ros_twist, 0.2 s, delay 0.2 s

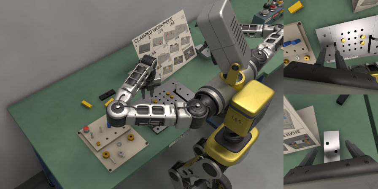R 432 -428 55, 50 -1 -87, -2 -100 0, 93. L 352 170 138, 1 0 -100, -49 -87 0, 30. Base. Camera -303 875 1185, 48 -48 -74, -71 -71 1

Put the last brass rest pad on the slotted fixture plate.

right_twist: {linear: {x: 0.000, y: 0.000, z: 0.000}, angular: {x: 0.00, y: 0.00, z: 0.00}}
right_gripper: {position: 0.093}
left_twist: {linear: {x: 0.013, y: 0.233, z: -0.030}, angular: {x: -0.02, y: -0.01, z: 0.33}}
left_gripper: {position: 0.033}
cmd_vel: {linear: {x: 0.000, y: 0.000}, angular: {z: 0.00}}
